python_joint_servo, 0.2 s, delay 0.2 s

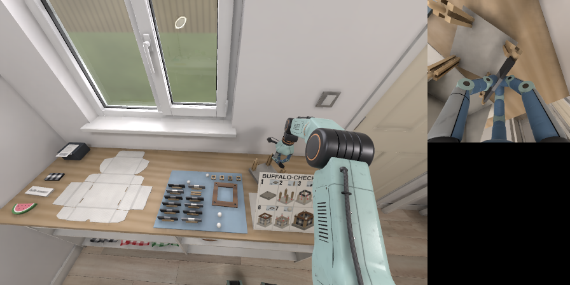R joints 12 53 62 1 58 52, 618 -136 133, 0 -1 -100, 42 -91 1, 0, tips 0 -11 145, 4 4 145, -5 4 145. Torso joints 284. Base. Camera 54 215 790, 73 5 -69, 6 -100 0
arm.servo_j([0.207, 0.918, 1.090, 0.020, 1.009, 0.916])
arm.gripper.move(0.000)
arm.move_thumb(0.000, -0.011, 0.145)
arm.move_index(0.004, 0.004, 0.145)
arm.move_middle(-0.005, 0.004, 0.145)
torso.move(0.284)
base.move(0.000, 0.000, 0.000)

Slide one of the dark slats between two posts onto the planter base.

arm.servo_j([0.205, 0.996, 1.078, 0.021, 0.941, 0.917])
arm.gripper.move(0.050)
arm.move_thumb(0.000, 0.023, 0.118)
arm.move_index(-0.033, -0.019, 0.098)
arm.move_middle(0.033, -0.019, 0.099)
